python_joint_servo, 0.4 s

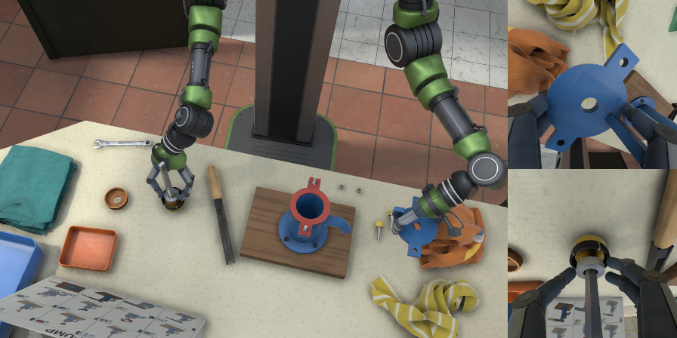R joints -5 -4 80 -47 -56 -63, 527 -243 57, 46 8 -88, -15 99 1, 42, tips 0 -32 145, 12 29 146, -12 26 146. L joints 31 15 76 52 -91 89, 550 370 161, 12 -17 -98, 48 -85 20, 66, tips 0 43 143, 12 -41 145, -12 -39 145. Torso joints 831. Camera 1038 64 1277, -45 -8 -89, -18 98 1
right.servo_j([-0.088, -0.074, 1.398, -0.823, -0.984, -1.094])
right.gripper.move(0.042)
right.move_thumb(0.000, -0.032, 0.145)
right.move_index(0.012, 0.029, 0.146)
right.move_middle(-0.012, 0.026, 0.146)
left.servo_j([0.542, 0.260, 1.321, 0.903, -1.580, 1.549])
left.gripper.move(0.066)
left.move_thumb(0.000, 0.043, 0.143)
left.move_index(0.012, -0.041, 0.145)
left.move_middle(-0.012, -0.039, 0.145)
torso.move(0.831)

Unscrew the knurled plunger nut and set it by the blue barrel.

right.servo_j([-0.235, 0.258, 0.994, -0.664, -1.743, -0.233])
right.gripper.move(0.040)
right.move_thumb(0.000, -0.029, 0.145)
right.move_index(0.012, 0.026, 0.146)
right.move_middle(-0.012, 0.025, 0.146)
left.servo_j([0.542, 0.259, 1.327, 0.904, -1.583, 1.553])
left.gripper.move(0.051)
left.move_thumb(0.000, 0.014, 0.136)
left.move_index(0.012, -0.021, 0.143)
left.move_middle(-0.012, -0.023, 0.143)
